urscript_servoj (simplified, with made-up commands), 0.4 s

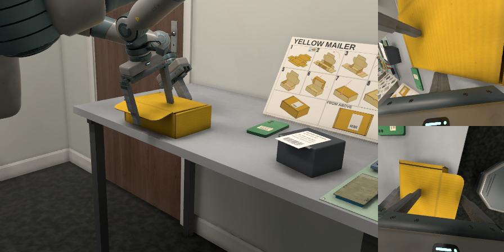R joints 110 9 -122 112 -99 60 14, 568 6 73, 29 0 -96, -96 0 -29, 128. L joints 86 22 -103 65 -53 52 27, 743 15 36, 0 -62 -79, 0 79 -62, 0. Torso joints 655. Base. Camera -205 -858 403, 70 65 -31, 69 -73 2
right: servoj([1.9235, 0.1620, -2.1269, 1.9560, -1.7358, 1.0447, 0.2471])
right: rq_move(0)
left: servoj([1.4924, 0.3841, -1.8012, 1.1306, -0.9218, 0.9089, 0.4651])
left: rq_move(255)
set_torso([0.655])
set_base([0.000, 0.000, 0.0000])

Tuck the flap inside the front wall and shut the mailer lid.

right: servoj([1.9591, 0.1564, -2.1450, 1.9456, -1.7882, 1.0312, 0.2711])
left: servoj([1.5036, 0.3877, -1.8012, 1.1399, -0.9213, 0.9127, 0.4745])
left: rq_move(254)
set_torso([0.648])
set_base([0.000, 0.000, -0.0003])
